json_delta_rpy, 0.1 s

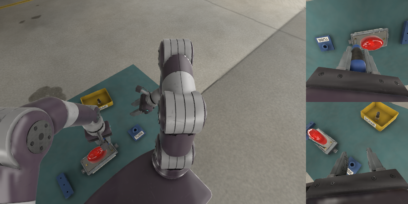R 386 -256 178, 51 52 -69, 72 -70 1, 50. L 329 -48 192, -2 4 -100, 34 94 3, 30. Base. Camera -4 -50 854, 43 -38 -82, -66 -75 0

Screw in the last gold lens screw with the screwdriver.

{"left": {"position": {"x": 0.5, "y": -0.3, "z": 0.4}, "rotation": {"roll": -0.4, "pitch": 0.3, "yaw": 12.5}, "grip": 0.22}}
